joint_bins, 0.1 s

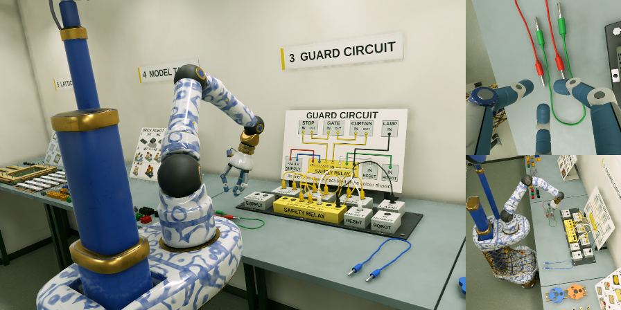R joints -37 44 -33 97 45 70 29, 462 186 861, -30 29 -91, 63 -65 -42, 30, tips 0 -23 147, 20 12 147, -20 12 146. Torso joints 499. Base. Camera -554 -710 1322, 74 63 -24, 63 -77 -12

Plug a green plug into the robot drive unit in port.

132 131 131 129 138 127 133 54 128 128 128 128 128 128 128 128 128 128 128 128 128
